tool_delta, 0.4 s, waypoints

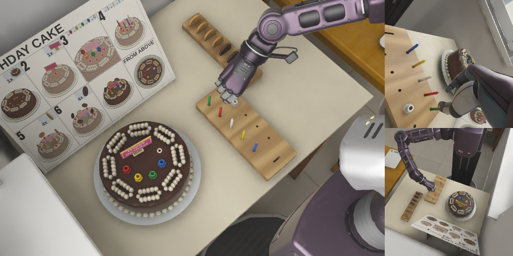R 82 879 468, -27 96 10, -48 -4 -88, 11, tips 13 23 104, 12 56 105, 5 36 62, -8 34 55, -18 33 50. Base. Camera 991, -1 92 40, 100 1 0

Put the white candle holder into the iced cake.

R518468532502497504501t500500500i500500500m500500500r500500500l500500500 B500500500
